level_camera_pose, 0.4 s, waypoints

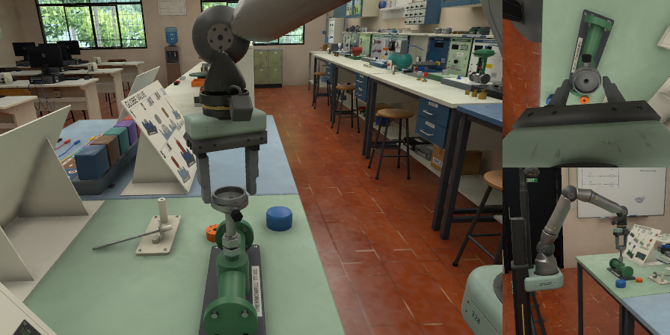R -39 231 514, 0 100 0, -92 0 -38, 62. Camera 428, -1 36 93, 100 2 0
R490558378500600500408500462062

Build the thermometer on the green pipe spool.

R490558378500600500409500458042
